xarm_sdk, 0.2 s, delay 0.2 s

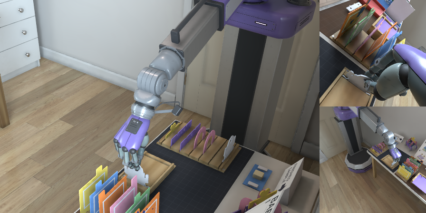R 799 69 796, -6 0 -100, 99 10 -6, 1, tips 15 39 122, 24 56 121, 7 55 123, -8 30 74, -17 31 66. Camera 1427 553 1494, -70 -47 -54, -58 81 5
arm.set_servo_cartesian([799.1, 69.4, 795.5, -176.4, -0.5, 95.5])
arm.set_gripper_position(14)
arm.move_thumb(15.1, 39.0, 122.2)
arm.move_index(23.7, 55.7, 121.4)
arm.move_middle(6.6, 55.3, 122.6)
arm.move_ring(-8.1, 30.1, 74.4)
arm.move_little(-17.5, 31.2, 66.0)

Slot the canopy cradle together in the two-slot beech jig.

arm.set_servo_cartesian([799.1, 69.4, 795.7, -176.3, -0.5, 95.5])
arm.set_gripper_position(92)
arm.move_thumb(15.0, 33.3, 122.2)
arm.move_index(23.7, 61.2, 122.5)
arm.move_middle(6.6, 60.9, 122.6)
arm.move_ring(-8.1, 30.1, 76.4)
arm.move_little(-17.5, 31.2, 68.0)
